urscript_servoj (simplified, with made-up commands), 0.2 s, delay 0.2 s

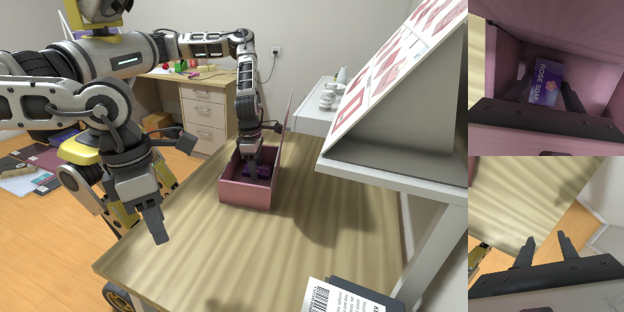R joints 122 70 -124 110 93 -76 -7, 436 -340 162, 18 0 -98, 70 -71 12, 45. L joints 94 19 -118 92 83 -62 83, 477 70 19, 17 2 -99, 12 -99 0, 62. Torso joints 347. Base. Camera 666 -561 473, -33 79 -52, 92 38 -1
right: servoj([2.1353, 1.2130, -2.1565, 1.9166, 1.6232, -1.3199, -0.1285])
right: rq_move(150)
left: servoj([1.6479, 0.3301, -2.0623, 1.5977, 1.4468, -1.0768, 1.4423])
left: rq_move(111)
set_torso([0.347])
set_base([0.000, 0.000, 0.0000])

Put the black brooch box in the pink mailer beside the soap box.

right: servoj([2.1362, 1.2144, -2.1564, 1.9185, 1.6225, -1.3204, -0.1278])
left: servoj([1.6834, 0.3478, -2.0391, 1.6253, 1.4740, -1.1101, 1.4341])
left: rq_move(110)
set_base([0.000, 0.000, 0.0001])
